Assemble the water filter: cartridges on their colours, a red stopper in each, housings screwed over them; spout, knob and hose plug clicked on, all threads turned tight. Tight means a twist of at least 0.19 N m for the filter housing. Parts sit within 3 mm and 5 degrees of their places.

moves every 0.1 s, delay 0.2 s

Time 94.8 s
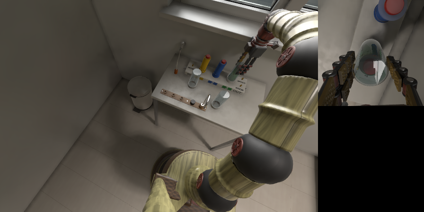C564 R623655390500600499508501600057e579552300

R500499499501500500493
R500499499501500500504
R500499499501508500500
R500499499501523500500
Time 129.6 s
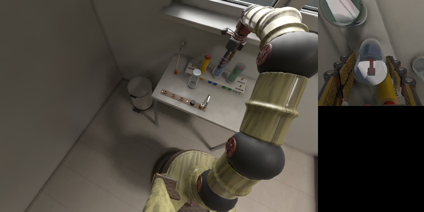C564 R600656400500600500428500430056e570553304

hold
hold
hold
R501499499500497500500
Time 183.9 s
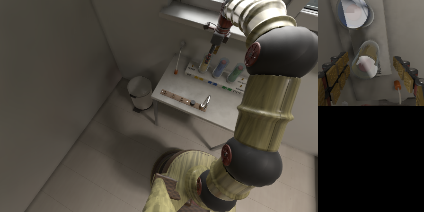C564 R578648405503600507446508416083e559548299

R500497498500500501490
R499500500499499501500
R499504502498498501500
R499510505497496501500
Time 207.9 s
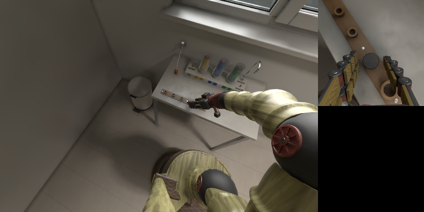C564 R557686348472587541583500556047e556545256

hold
hold
hold
hold
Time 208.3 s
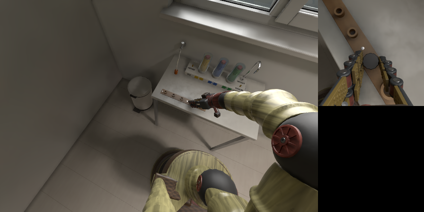C564 R557686348472587541583500556029e556545256

hold
R501495498
R501489498
R503484499
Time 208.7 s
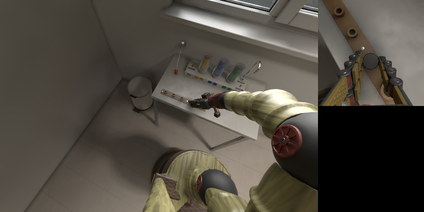C564 R557686348472587541583500556028e556545256

R506481500
R515481504
R529483509
R543486513
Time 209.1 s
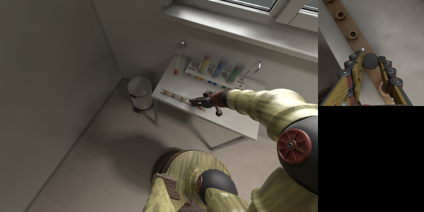C564 R558681348472587542583500556028e555543254

R554487516
R558488518
R560490518
R560491518
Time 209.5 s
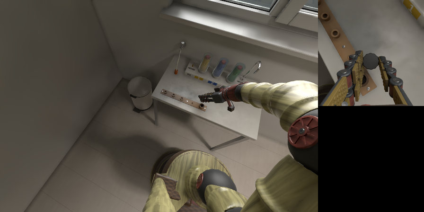C564 R573675353471586541583501556028e560542258

R560492518
R559492518
R559493519
R559493519
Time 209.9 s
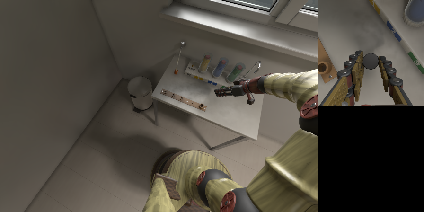C564 R598672360471586541583501556028e571545267

R559495519
R555497519
R549499519
R536501516
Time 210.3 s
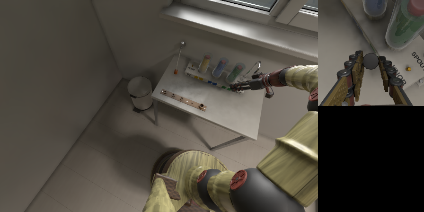C564 R622670368471587541583501556028e584550275

R521503512
R508504506
R502501502
hold
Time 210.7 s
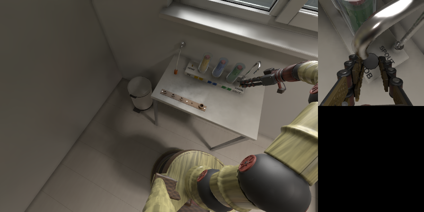C564 R638671374471586541583501556028e594557282

hold
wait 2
R498498500
R497498500
hold
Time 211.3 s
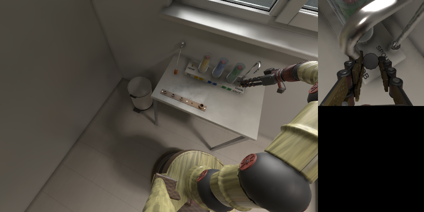C564 R639672375472586542583500556028e595558282

R498498499
hold
hold
R499499500499500499500
R499501500497500498500
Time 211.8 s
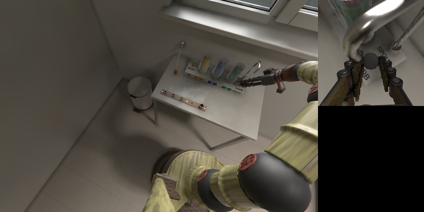C564 R638672375472586542583500556028e594558282

R499504501497500497500
R499507500498500497500
R499508500
R498507499
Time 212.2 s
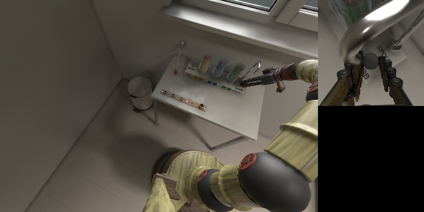C564 R639673376474588539583500556028e594558283

R499506499
R499505499
hold
hold
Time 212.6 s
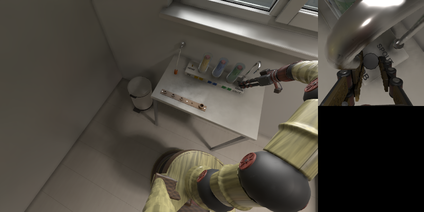C564 R638677376475589538583499556028e594559284

R499498499
hold
R499499499
R499502500
R499505500
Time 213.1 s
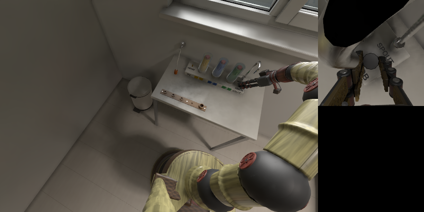C564 R638678375475589538583499556028e595559284

R499509499
R499511498
R498516498499500500500
R498519498
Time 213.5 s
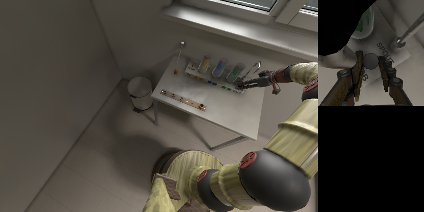C564 R639679376475589539583499556028e596560285

R498520498
hold
hold
R498512498
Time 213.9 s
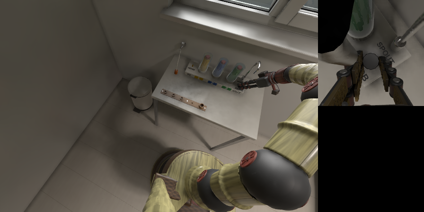C564 R640680377475588539583499556029e597561287

R498507498
R499501499
R499496499
R499495499
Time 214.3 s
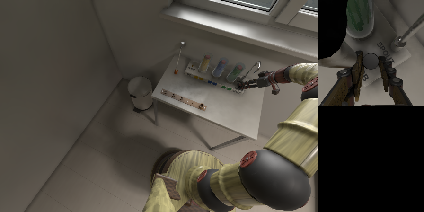C564 R639680376475589539583499556028e596561286

hold
hold
R499495499500500501514
hold
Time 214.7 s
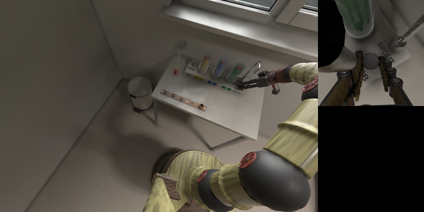C564 R638680375475589538583499556028e595560285

hold
hold
hold
hold
R500496498
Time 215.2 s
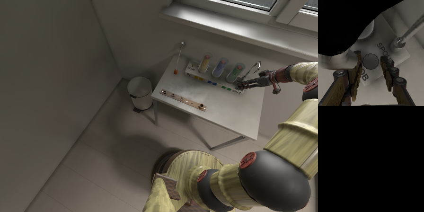C564 R638679376475589538583500556040e595560285

R502490495
R504481491
R507473488
R508462484
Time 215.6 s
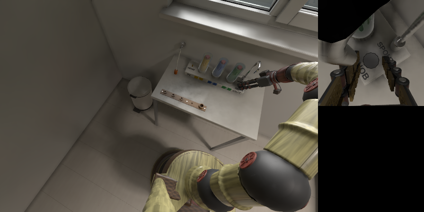C564 R639678375474589538583500556043e595559284

R510451480
R508442478499501500500
R504437478498502500500
R495439481498504500500
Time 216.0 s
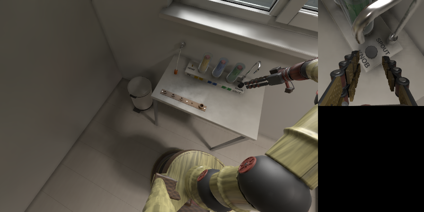C564 R642663369475589538583500556043e592553278

R483445487497506500500
R468458496496507500500
R454474507495509500500
R443488515495510500500
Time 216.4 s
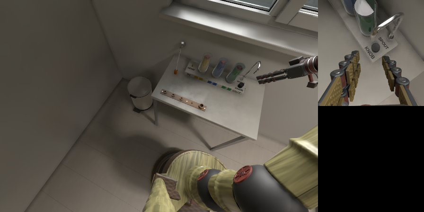C564 R641640362477590538586501551043e584542268

R438495519496511500500
R436497520496512500500
R436498519496512500500
R436498520497512500500
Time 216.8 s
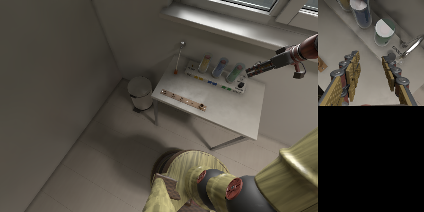C564 R620633367483592535592503538043e571536264

R436498520497512500500
R436498520497512500500
R437498520497512500500
R437499520498512500500
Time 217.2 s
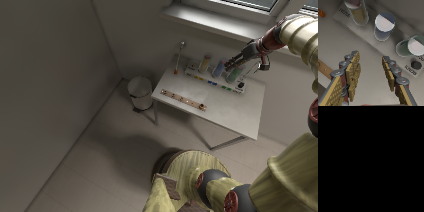C564 R594633376490594532598503521043e561534262

R438499520498512500500
R437499520498512500500
R438497520498512500500
R440503520498512500500
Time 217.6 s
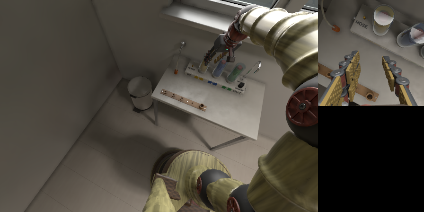C564 R568633384497596529600502503043e554534265

R444512521499512500500
R452526523500510500500
R463541524500508500500
R475553523500505500500
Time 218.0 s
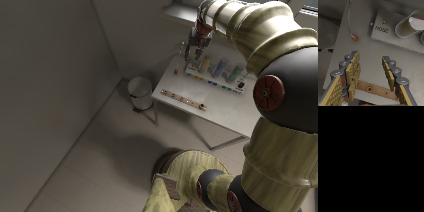C564 R543635393503596526599501486043e547536275

R486560521500503501500
R494559518501502501500
R499555515
R501543511
